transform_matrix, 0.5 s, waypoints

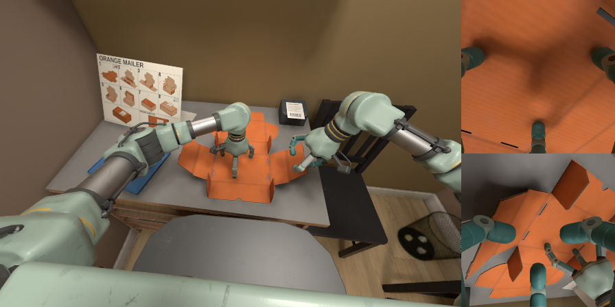R 451 -181 133, 1 36 -93, 0 93 36, 48, tips 0 -32 133, 27 16 133, -28 16 132. L 521 22 16, 0 -1 -100, 50 86 -1, 118, tips 0 67 146, 58 -33 146, -58 -33 146. Base. Head 5 52. Camera 96 5 614, 61 5 -79, 9 -100 0
right matrix: -1.000 -0.004 0.005 0.451 -0.002 0.932 0.362 -0.181 -0.006 0.362 -0.932 0.133; gripper: 0.048; thumb: 0.000 -0.032 0.133; index: 0.027 0.016 0.133; middle: -0.028 0.016 0.132
left matrix: -0.864 0.503 -0.001 0.521 0.503 0.864 -0.006 0.022 -0.002 -0.005 -1.000 0.016; gripper: 0.118; thumb: 0.000 0.067 0.146; index: 0.058 -0.033 0.146; middle: -0.058 -0.033 0.146
base: 0.000 0.000 0.000
head: 0.088 0.908

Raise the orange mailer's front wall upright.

right matrix: -1.000 -0.003 -0.002 0.347 -0.003 0.945 0.327 -0.102 0.001 0.327 -0.945 0.097; index: 0.028 0.016 0.132
left matrix: -0.866 0.500 -0.001 0.520 0.500 0.866 -0.010 0.022 -0.004 -0.009 -1.000 0.002; gripper: 0.103; thumb: 0.000 0.065 0.148; index: 0.051 -0.035 0.148; middle: -0.056 -0.031 0.147
base: 0.000 -0.001 0.000
head: 0.090 0.907
